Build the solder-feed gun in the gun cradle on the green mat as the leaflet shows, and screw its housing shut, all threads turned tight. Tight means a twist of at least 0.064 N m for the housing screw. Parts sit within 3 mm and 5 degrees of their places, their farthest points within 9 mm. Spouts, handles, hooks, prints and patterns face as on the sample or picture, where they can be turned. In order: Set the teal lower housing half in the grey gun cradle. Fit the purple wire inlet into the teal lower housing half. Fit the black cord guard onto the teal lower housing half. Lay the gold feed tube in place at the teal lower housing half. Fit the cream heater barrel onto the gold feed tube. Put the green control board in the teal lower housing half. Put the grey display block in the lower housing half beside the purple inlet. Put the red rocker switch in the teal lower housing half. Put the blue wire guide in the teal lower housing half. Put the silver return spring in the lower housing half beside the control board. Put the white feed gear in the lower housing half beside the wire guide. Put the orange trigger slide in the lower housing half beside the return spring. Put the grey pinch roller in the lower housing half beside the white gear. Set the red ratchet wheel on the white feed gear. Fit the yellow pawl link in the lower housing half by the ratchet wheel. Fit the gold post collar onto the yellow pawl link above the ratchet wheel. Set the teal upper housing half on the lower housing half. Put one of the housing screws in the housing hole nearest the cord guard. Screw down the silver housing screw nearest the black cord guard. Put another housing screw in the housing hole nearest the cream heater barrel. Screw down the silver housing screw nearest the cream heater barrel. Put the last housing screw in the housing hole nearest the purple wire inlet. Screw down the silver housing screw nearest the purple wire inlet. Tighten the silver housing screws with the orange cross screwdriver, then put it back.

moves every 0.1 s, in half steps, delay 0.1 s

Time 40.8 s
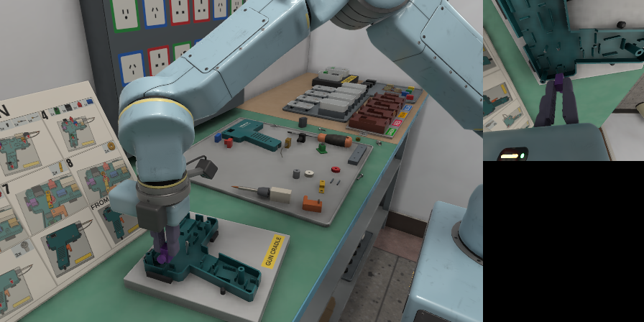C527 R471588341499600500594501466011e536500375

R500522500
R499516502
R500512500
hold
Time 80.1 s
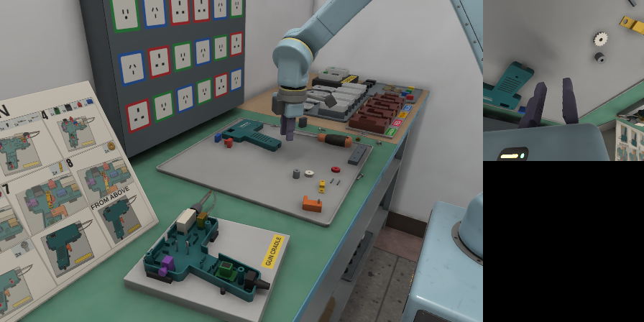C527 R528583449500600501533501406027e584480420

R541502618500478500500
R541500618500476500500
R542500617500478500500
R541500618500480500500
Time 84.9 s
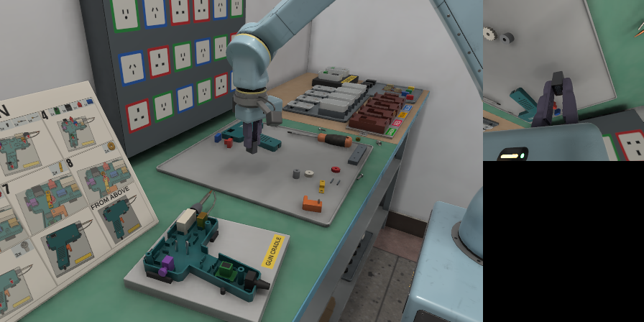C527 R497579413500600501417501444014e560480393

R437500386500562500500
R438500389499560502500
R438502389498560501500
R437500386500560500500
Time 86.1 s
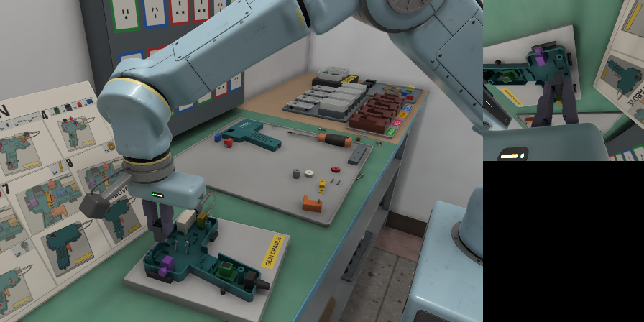C527 R464584349500600501406500534014e537499356

hold
hold
R500506500
R501512498
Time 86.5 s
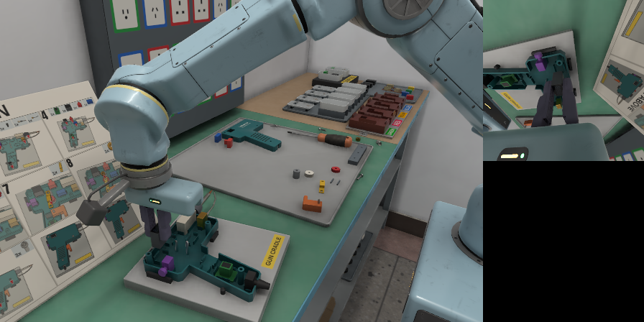C527 R464584349500600501406500533014e537499356

R501520498498500501500
R501524498
R500524500
R500520500
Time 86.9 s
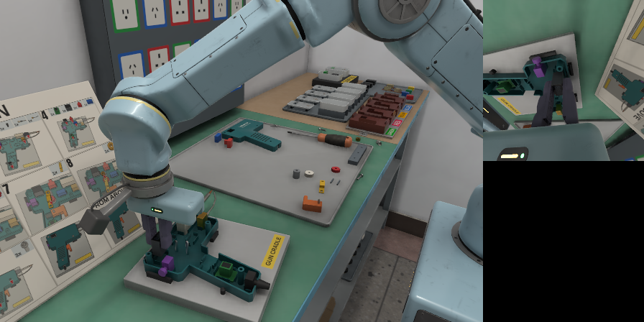C527 R464589349499600500406499533014e536501356

R500516500
R500512500
hold
R500502500
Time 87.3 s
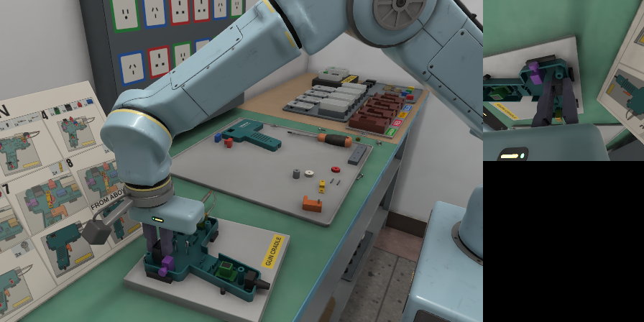C527 R464592349499600500406499533014e535502356

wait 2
R500502500500500500510
R500502500500500500507
hold
R500500500
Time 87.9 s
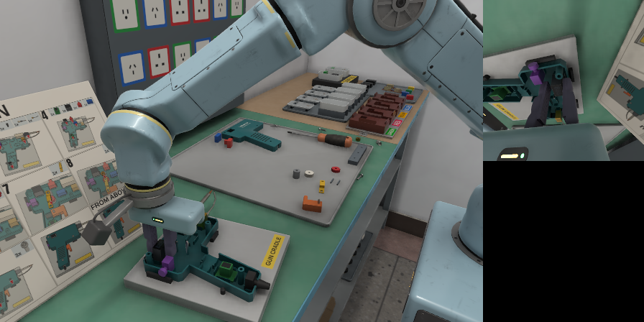C527 R464592349499600500406499533021e535502355

hold
hold
R498498501
R495494503
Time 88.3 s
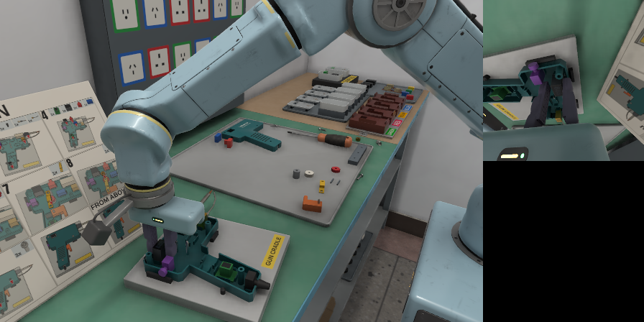C527 R463592349499600500406499533021e535502356

R495482503
R500466508
R511458538500494500500e517474529
R518460573500484500506e522466551
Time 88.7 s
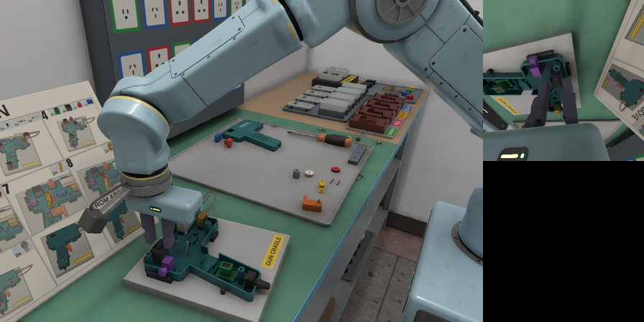C527 R464586352499600500405499532021e537499358

R523474601500468500500
R525490610500454500500
R527500619502446501500
R527500617500444500500
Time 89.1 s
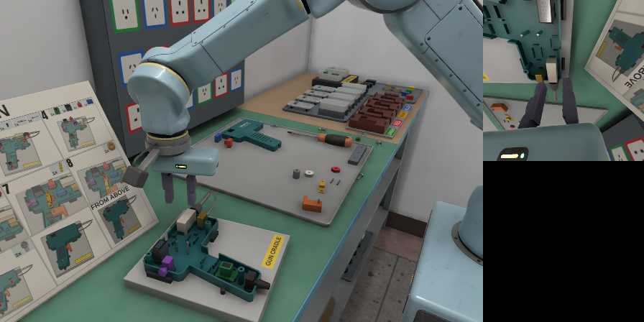C527 R469582378499600500400499496027e541493373

R529500617501442498500
R529500617501444498500
R528500615500444500500
R527500617502442501500
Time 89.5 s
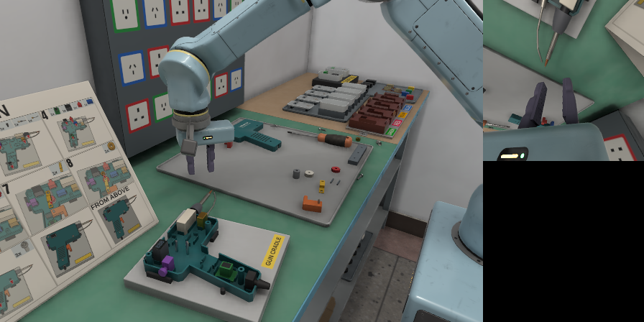C527 R474582401500600500408500460027e545492390

R527502617502442501500
R526500614500444500500
R527500617500444500500
R529502617500442500500
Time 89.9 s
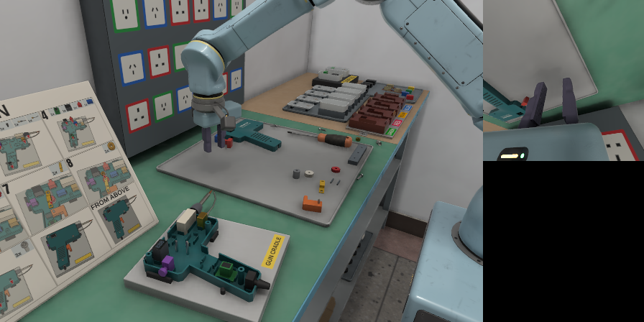C527 R480582426500600500433500426027e550494405

R528500615500442500500
R526506614500446500500
R524520606500456500500
R522536589500470500500
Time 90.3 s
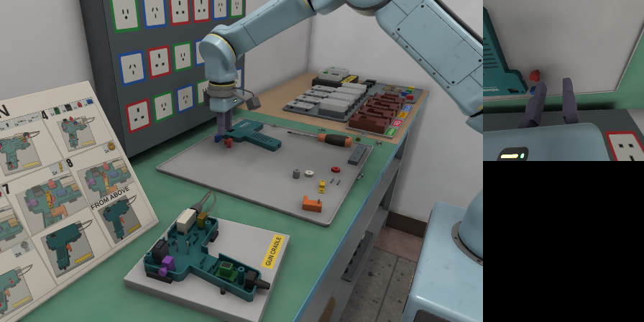C527 R486584451500600500466500406027e554501420

R514542557502484501500
R506538531
R501522511
hold
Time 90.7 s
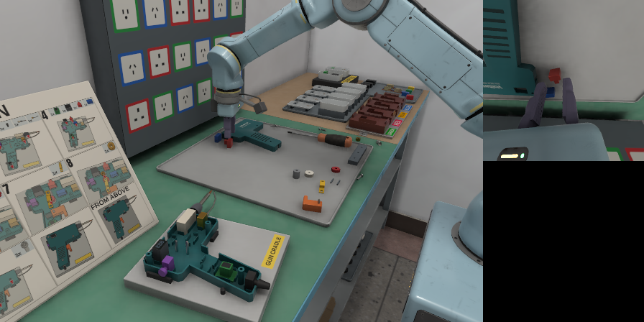C527 R487592459500600501473501404027e554506426

hold
hold
R500508500
R499516502498498499500
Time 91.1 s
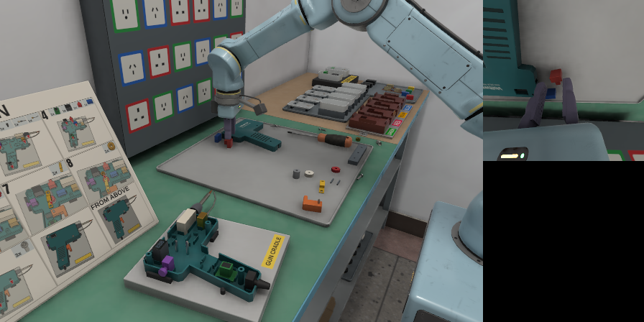C527 R487592460500600501473501404027e553506426

R499520504e500516515
R501518504
R501512502
hold
